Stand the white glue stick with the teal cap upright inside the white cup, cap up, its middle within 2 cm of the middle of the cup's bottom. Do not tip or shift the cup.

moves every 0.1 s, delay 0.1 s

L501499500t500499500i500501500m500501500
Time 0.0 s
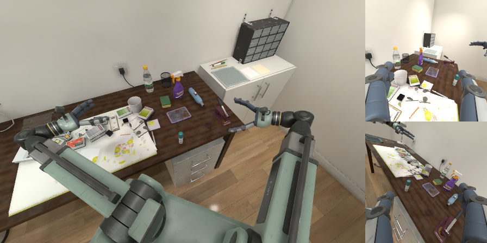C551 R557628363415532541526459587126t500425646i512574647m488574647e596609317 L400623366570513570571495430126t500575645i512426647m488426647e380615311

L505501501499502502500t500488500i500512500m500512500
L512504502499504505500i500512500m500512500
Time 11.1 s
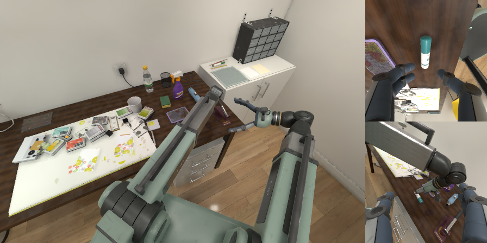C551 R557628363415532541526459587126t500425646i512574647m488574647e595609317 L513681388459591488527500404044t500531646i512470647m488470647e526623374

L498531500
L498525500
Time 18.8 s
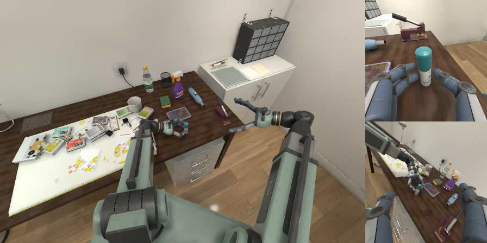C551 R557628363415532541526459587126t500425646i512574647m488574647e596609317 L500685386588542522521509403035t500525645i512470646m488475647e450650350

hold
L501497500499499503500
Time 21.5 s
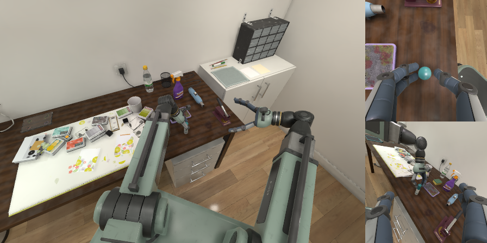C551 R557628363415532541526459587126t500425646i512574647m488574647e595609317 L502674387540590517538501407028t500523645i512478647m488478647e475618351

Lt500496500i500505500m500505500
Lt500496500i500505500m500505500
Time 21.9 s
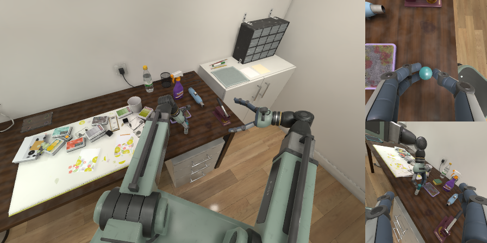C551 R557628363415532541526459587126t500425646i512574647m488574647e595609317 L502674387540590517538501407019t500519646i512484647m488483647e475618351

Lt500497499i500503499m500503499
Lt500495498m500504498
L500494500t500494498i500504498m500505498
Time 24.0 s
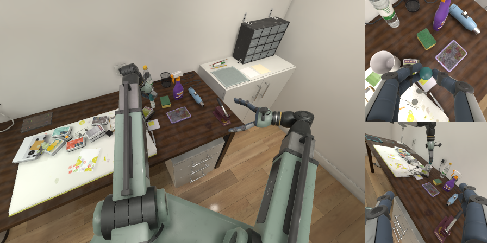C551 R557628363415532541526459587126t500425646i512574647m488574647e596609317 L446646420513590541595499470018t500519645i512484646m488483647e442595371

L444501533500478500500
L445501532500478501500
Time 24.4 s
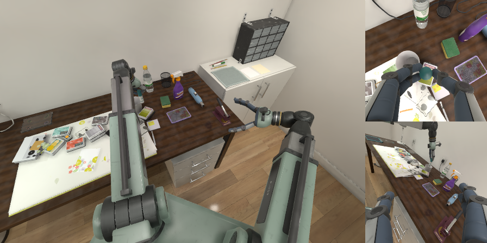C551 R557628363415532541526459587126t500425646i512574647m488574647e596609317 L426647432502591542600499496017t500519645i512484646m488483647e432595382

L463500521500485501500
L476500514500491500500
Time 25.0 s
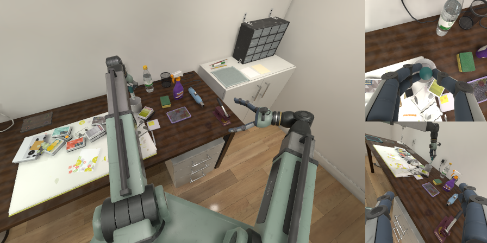C551 R557628363415532541526459587126t500425646i512574647m488574647e596609317 L416647438496591542599499510017t500519645i512484646m488483647e425595388

L501499500
hold
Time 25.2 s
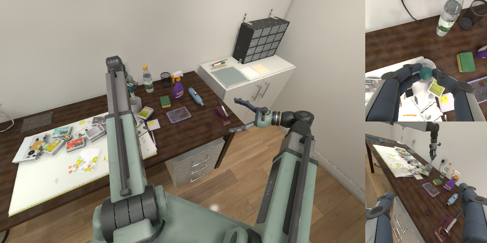C551 R557628363415532541526459587126t500425646i512574647m488574647e596609317 L416647438496591542599500510017t500519645i512484646m488483647e426595388

hold
L500508499
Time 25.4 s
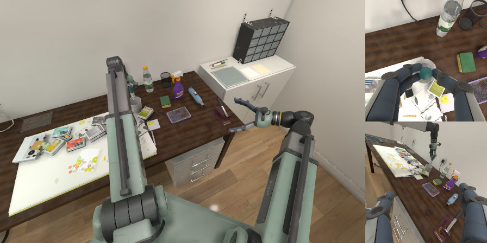C551 R557628363415532541526459587126t500425646i512574647m488574647e596609317 L416647438496590543599500510017t500519645i512484646m488483647e426595388

L500518500
L500530500
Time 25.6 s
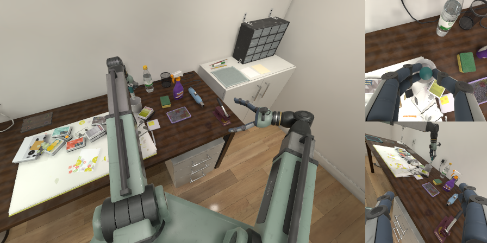C551 R557628363415532541526459587126t500425646i512574647m488574647e596609317 L416649438496590543599500510017t500519645i512484646m488483647e426597388

L500537500
L501541499
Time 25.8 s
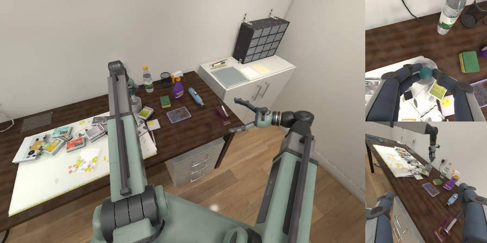C551 R557628363415532541526459587126t500425646i512574647m488574647e596609317 L416656438496590542599500510017t500519645i512484646m488483647e426602388

L501541499499500500500
L501535499
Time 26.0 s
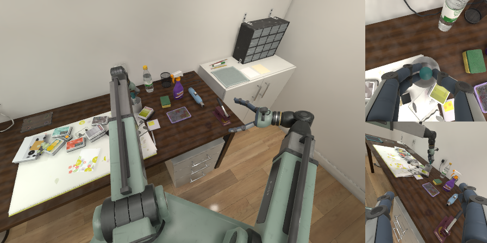C551 R557628363415532541526459587126t500425646i512574647m488574647e596609317 L416663438496591542599500510017t500519646i512484646m488483647e426609388

L500528500
L500520500
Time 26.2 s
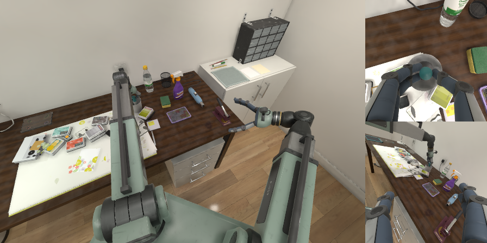C551 R557628363415532541526459587126t500425646i512574647m488574647e596609317 L416669438496591542599500510017t500519645i512484646m488483647e426613388

L500514500i500502500
L500507500
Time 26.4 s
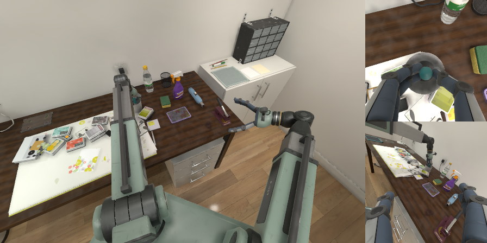C551 R557628363415532541526459587126t500425646i512574647m488574647e596609317 L416672438496591542599500510018t500519645i512484646m488483647e426616388

hold
hold
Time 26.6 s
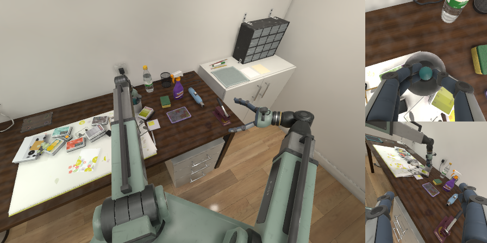C551 R557628363415532541526459587126t500425646i512574647m488574647e596609317 L416672438496591542599500510018t500519645i512484647m488483647e426616388

Lt500496498m500503499
Lt500499500i500501500m500501500
Lt500501500i500499500m500499500
Lt500503500i500496500m500497500
Lt500505500i500494500m500495500
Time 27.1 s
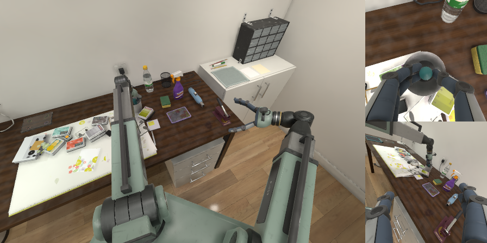C551 R557628363415532541526459587126t500425646i512574647m488574647e596609317 L416672438496591542599500510019t500520646i512483647m488482647e426616388

Lt500506500i500493500m500493500
Lt500503500m500495500
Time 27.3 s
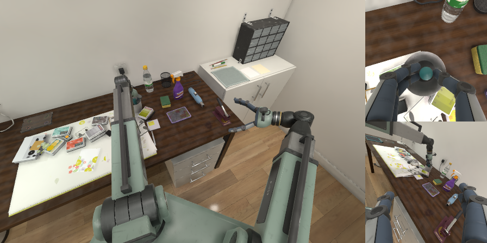C551 R557628363415532541526459587126t500425646i512574647m488574647e596609317 L416672438496591542599500510028t500524646i512479647m488479647e426616388

Lm500498500
Li500499500
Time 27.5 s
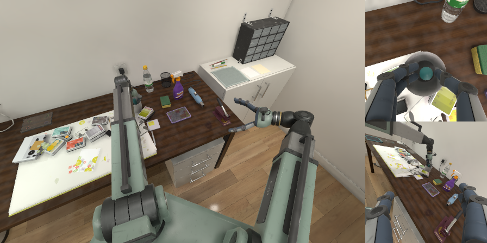C551 R557628363415532541526459587126t500425646i512574647m488574647e596609317 L416672438496591542599500510031t500525646i512476647m488476647e426616388

L501492500
L501484499
L501472498
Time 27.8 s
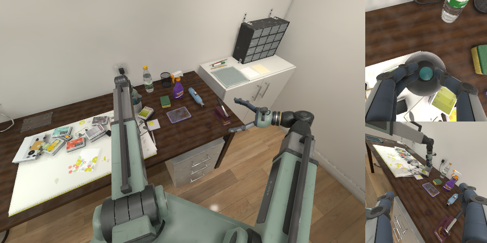C551 R557628363415532541526459587126t500425646i512574647m488574647e596609317 L416672438496591542599500510031t500525646i512476647m488476647e426616388

L500464495
L501459489
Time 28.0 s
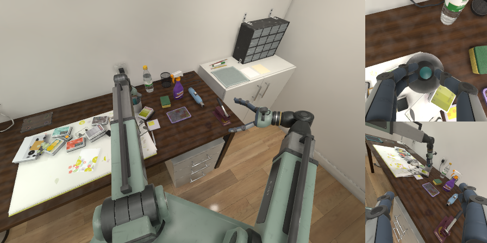C551 R557628363415532541526459587126t500425646i512574647m488574647e596609317 L416668438496591542599500510031t500525646i512476647m488476647e426613388

L502457483
L503458476
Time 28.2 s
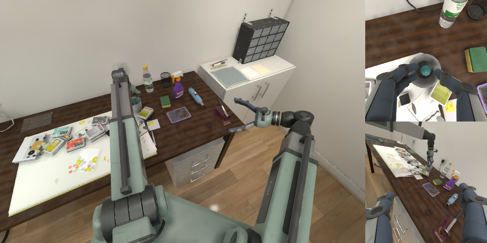C551 R557628363415532541526459587126t500425646i512574647m488574647e596609317 L416660436496591542599500510031t500525646i512476647m488476647e426604385

L503462473
L503469476
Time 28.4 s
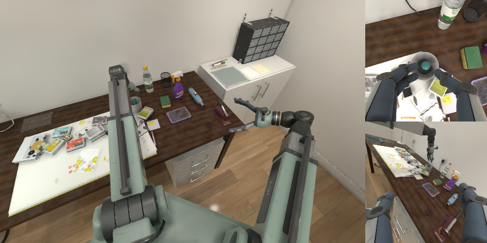C551 R557628363415532541526459587126t500425646i512574647m488574647e596609317 L416654433496591542599500510031t500525646i512476647m488476647e427601383

L503477482
L502486490
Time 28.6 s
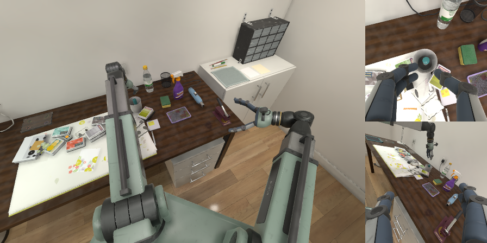C551 R557628363415532541526459587126t500425646i512574647m488574647e596609317 L417647427496591542599500510031t500525645i512476647m488476647e427595377

hold
hold
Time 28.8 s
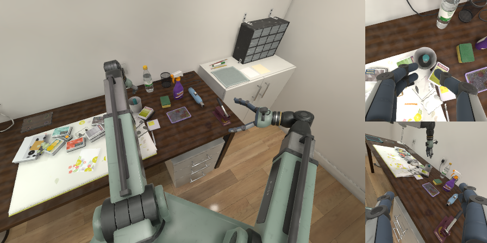C551 R557628363415532541526459587126t500425646i512574647m488574647e596609317 L417645425496591542599500510031t500525646i512476647m488476647e428594376

hold
hold
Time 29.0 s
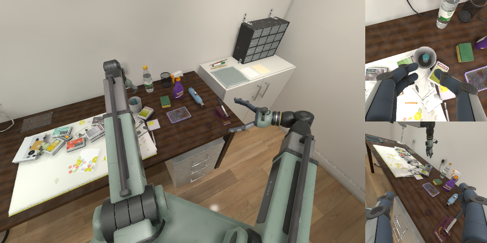C551 R557628363415532541526459587126t500425646i512574647m488574647e596609317 L417645425496591542599500510031t500525645i512476647m488476647e428594376

hold
hold
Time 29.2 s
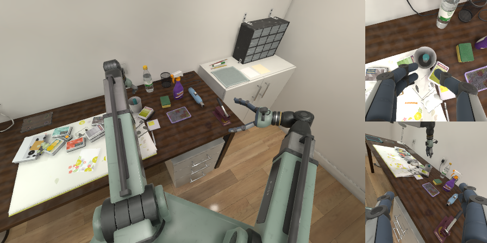C551 R557628363415532541526459587126t500425646i512574647m488574647e596609317 L417645425496591542599500510031t500525645i512476647m488476647e428594376

hold
hold
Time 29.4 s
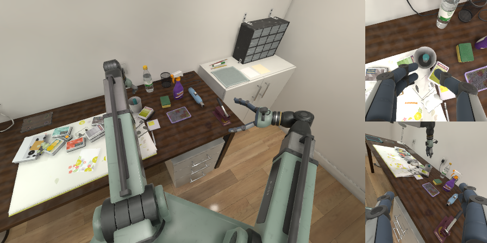C551 R557628363415532541526459587126t500425646i512574647m488574647e596609317 L417645425496591542599500510031t500525645i512476647m488476647e428594377

hold
hold
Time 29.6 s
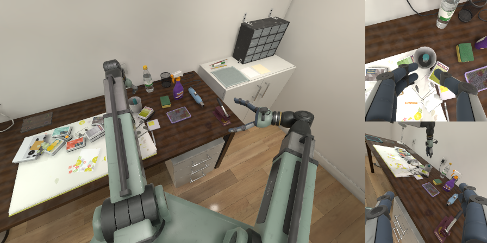C551 R557628363415532541526459587126t500425646i512574647m488574647e596609317 L417645425496591542599500510031t500525646i512476647m488476647e428594377

done
